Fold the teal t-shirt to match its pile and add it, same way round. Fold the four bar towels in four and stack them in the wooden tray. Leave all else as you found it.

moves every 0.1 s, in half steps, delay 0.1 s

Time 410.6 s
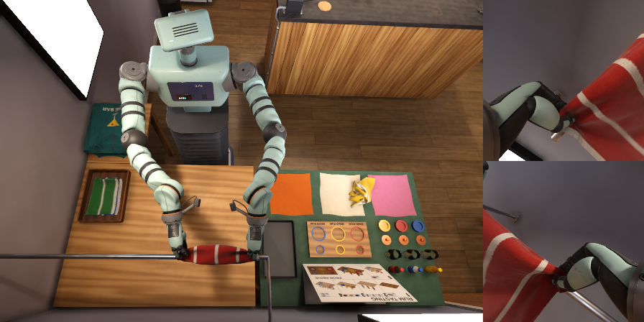C568 R466724258520583448499447415000t514528605i516540605m504538604e412722357 L519723257499588453501547588000t514472604i517459605m505461604e542719365

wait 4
L499500502
R497498500 L499498502
L499498502
R498498503 L498496503
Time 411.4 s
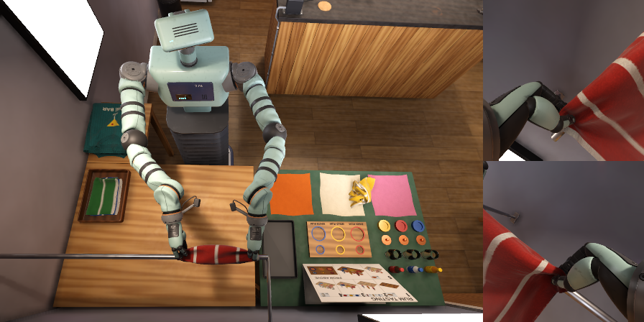C568 R466724258520583448499447415000t514528605i516540605m504538604e412722357 L519723257499588453501547588000t514472604i517459605m505461604e543718365

L498494506
R498496503 L498494506
R497496505 L498492506
R497496505 L498492506
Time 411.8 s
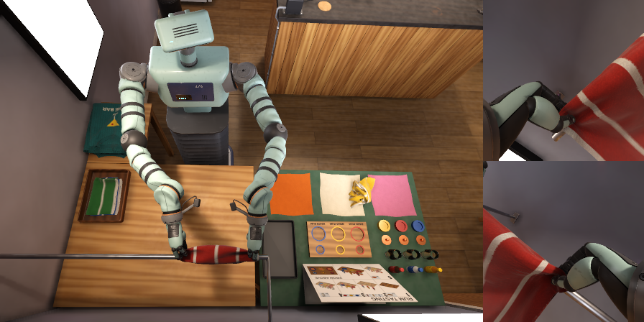C568 R466724258520583448499447415000t514528605i516540605m503539604e412722356 L519723257499588453501547588000t514472604i517459605m505461605e543718365

R497494505 L498492506
L497492508
R497494508 L497492508
R497494508 L498492506
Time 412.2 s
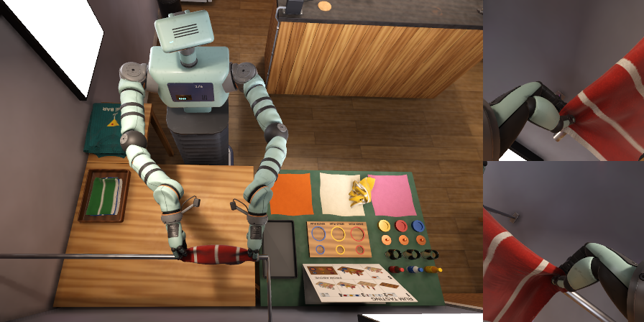C568 R465723258520583448499447415000t514528605i516540605m503539604e411722356 L519722258499588453501547588000t514472604i517459605m505461605e544718365

L498492506
R497494505 L497492508
R495494507 L497492508
R495494507 L498492506
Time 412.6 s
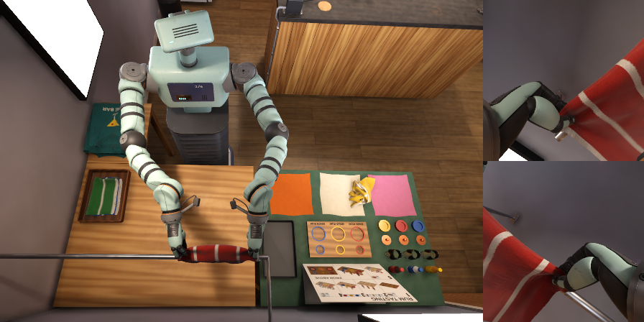C568 R465723259520583448499447415000t514528605i516540605m503539604e411722356 L519721258499588453501547588000t514472604i517459605m505461605e544718366

L497492505
hold
R498496506 L497494505
hold
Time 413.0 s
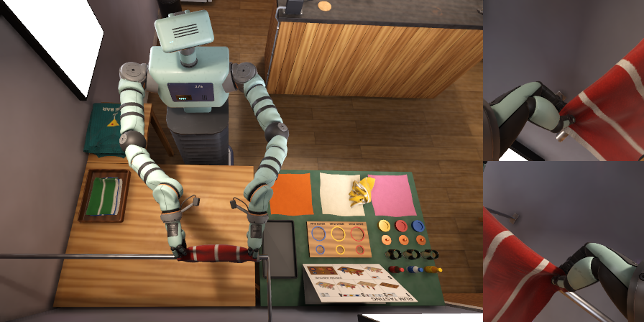C568 R465723259520583448499447415000t514528605i516540605m503539604e411722356 L519720259499588453501547588000t514472604i517459605m505461605e544717366

R497496505 L498496506
hold
hold
hold
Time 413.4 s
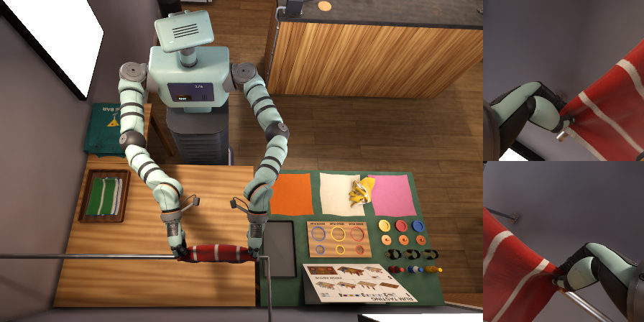C568 R465722259520583448499447415000t514528605i516540605m503539604e411722356 L519720259499588453501547588000t514472604i517459605m505461605e545717366

hold
hold
hold
hold
R498482513504500501500 L497486510e500486500
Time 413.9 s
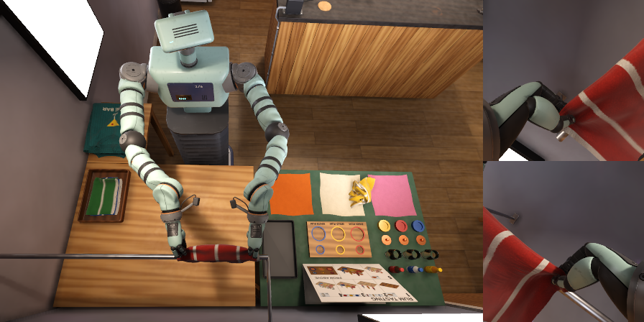C568 R465722259520583448499447415000t514528605i516540605m503539604e411722356 L519720259499588453501547588000t514472604i517459605m505461605e545717366

R499466522508502503500 L496474519503500500500e502482504
R500458532513504506500 L497468532506500499500
R500458544517504507500 L495468541507500500500
R501470554514502505500 L496474551507500500500
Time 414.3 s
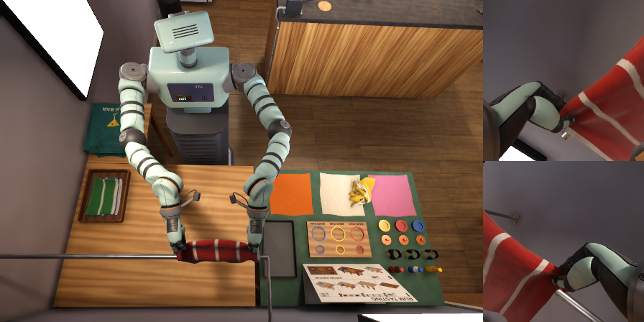C568 R465716263516587454499453411000t514528605i516540605m503539604e412718357 L518716263499589455502545589000t514472604i517459605m505461605e547715367

R498484558509502504500 L496486558507500500500
R493492561508502506500 L495492563507498500500
R495496565508500506500e478516497 L495494565508498499500
R494496567508500506500e480514498 L495496570510500500500
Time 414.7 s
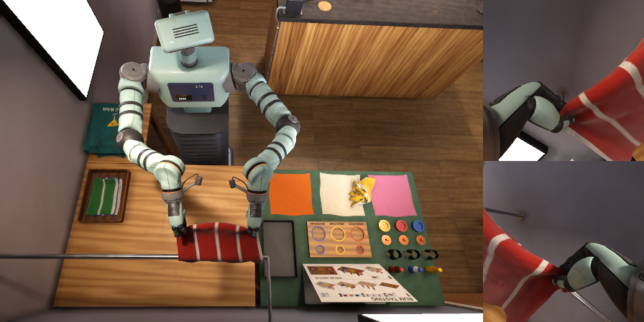C568 R465713278512591461500460408000t514528605i516540605m503539604e408720356 L518713277500592460501540592000t513472604i517460605m505461605e556713372

R493496569509502504500 L495494573509500501500
R494498567508500503500 L493498571507498500500
R494498564508500503500 L493498569507498500500
R491504565508498503500i500489495 L492504570510498500500
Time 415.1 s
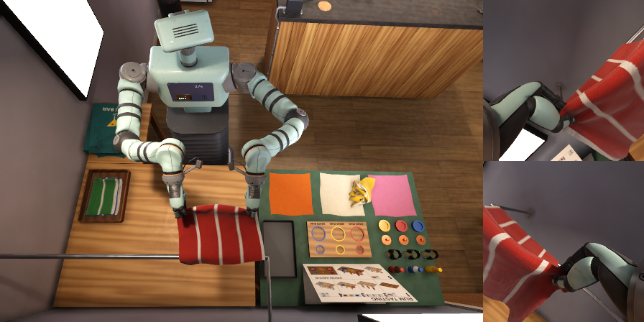C568 R464713290510593464500464407000t514528605i516540605m503539604e406723356 L517713291500593464500536593000t513472604i517460605m505461605e563712377

R488512565508498503500 L490510574509496501500
R486518564507498505500m500496498 L484516574507496500500
R485524566507496505500m501495498e483524500 L482522573507496500500
R484530560508496503500e477524501 L483528569507496500500
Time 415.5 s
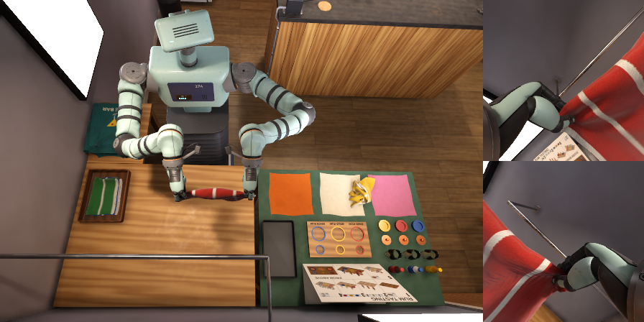C568 R462717306507595469504469405000t513529604i520539605m503538604e402730356 L515717308501595469497531595000t513472604i517460605m505461605e570710384

R481532551508498503500e479528502 L482532561507496500500
R483534537508496503500t501518494e483528503 L482532543507494500500
R484538523507496505500e482532504 L483536527507494500500
R485542507502494504500 L484540513503492500500
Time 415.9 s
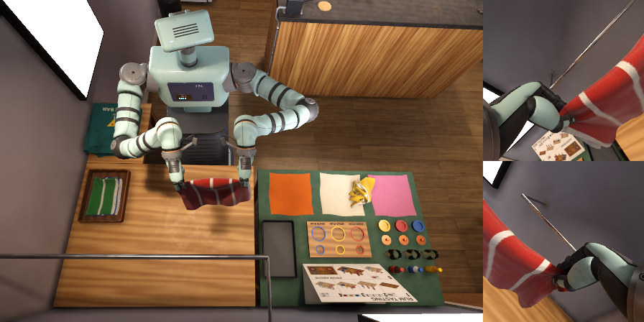C568 R459724314506596473507472404000t514530605i520539605m505539605e398735356 L512724318502596473493527596000t513472604i517460605m505461605e572710387

R486548495499490502500 L481546506498490499500t501485495
R485558487497488500500t501518493 L479556502498488499500
R483562483497486500500 L480560503497486500500
R485562477496486502500 L480562503496486499500
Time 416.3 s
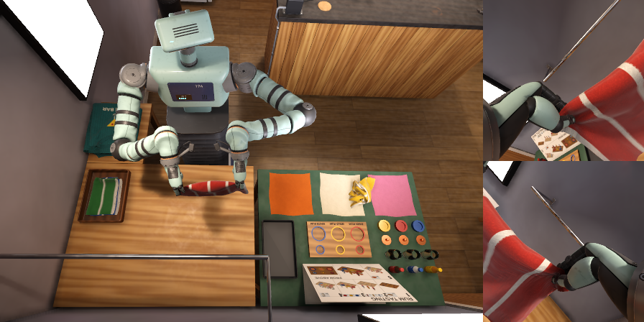C568 R456736312507596472515472405000t514530605i520540605m505539605e393745358 L509736318504596473485528595000t513472604i517460605m505461605e571713384

R489560475496488502500 L482562504497488498500
R492556473496488499500 L485556504496488499500
R495550469496486499500 L489550502494486498500
R498544464491482499500 L491544499492482497500
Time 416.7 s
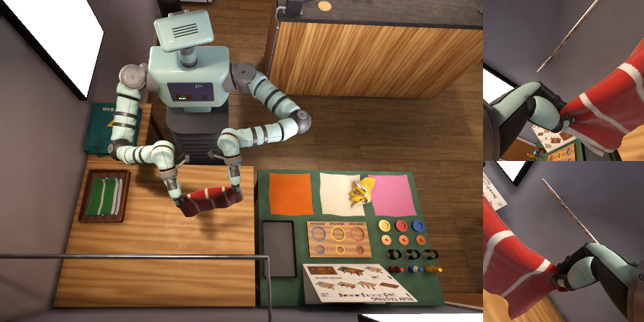C568 R454749305509595470524469408000t514530605i520539605m505539605e387754362 L505749318508595470476531592000t513472604i517460605m505461605e567719380

R502538460491480496500 L492538494491480496500
R504536453491480496500 L491534489491480496500
R507532449489480495500 L492532484491480496500m499506497
R509530445489480495500 L494532481491480496500
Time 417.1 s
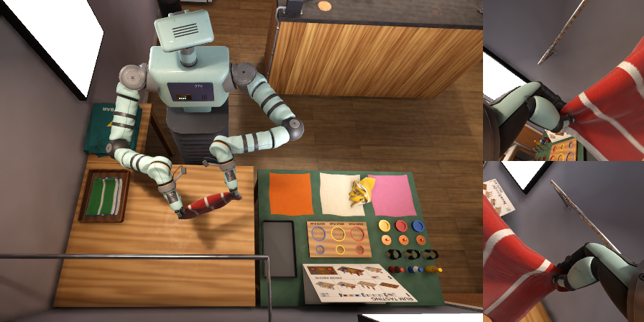C568 R456759295515593466537463415000t514530605i520539605m505539605e383758364 L504758316515593465464538585000t513472604i517460605m504461605e561724375

R512528445489478495500 L495528479491480496500
R515524447492478494500 L497526480492480494500t501485495i499512495
R516522450492480494500 L498522479492480494500
R517520448492482494500 L499520477492480494500t501484495
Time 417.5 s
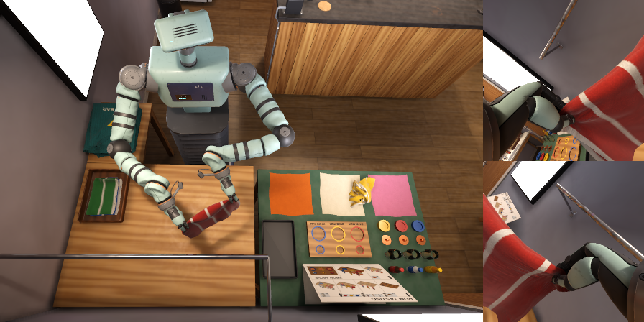C568 R459766281525589462550455426000t514530605i520539605m505539605e385757363 L503766310525589463451545575000t513472604i517461605m503463604e551730369

R520518448493482493500 L499520477492482494500e463510483
R524516449493482493500 L502518477492482494500e462512485
R526514450492482494500 L503514475493482495500
R522506459493486495500 L503510478495486497500i499512494m502505498
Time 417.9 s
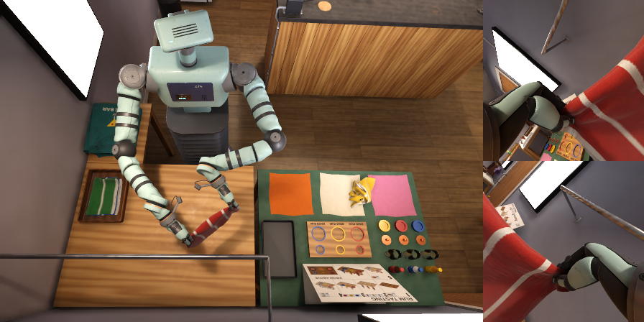C568 R463770270533587462557450434000t513530605i520539605m505539605e391753361 L504770304534586462444551566000t513472604i517460605m503463604e545732366

R518502471496490495500 L503506485495492497500
R511498488 L503500495496496499500
L500498503
hold
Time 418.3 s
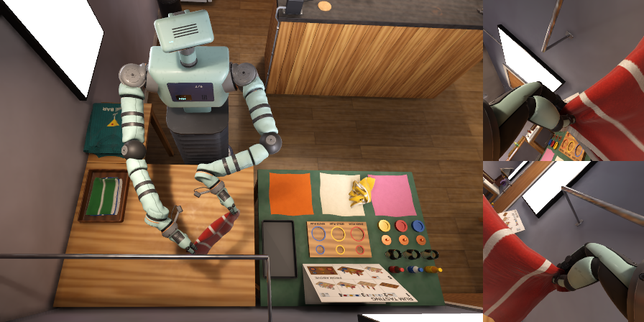C568 R467772264538585463559447439000t513530605i520539605m505539605e403747359 L505772301537585462441553561000t514472604i518460605m506462606e541735365

hold
hold
hold
R502496504
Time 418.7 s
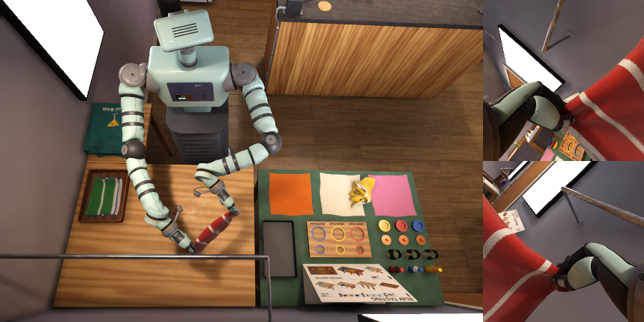C568 R467772264538585462559447439000t513530605i520539605m505539605e403747359 L505772301537585462441553561000t514472604i518460605m506462606e541735365

L502496501
hold
hold
hold
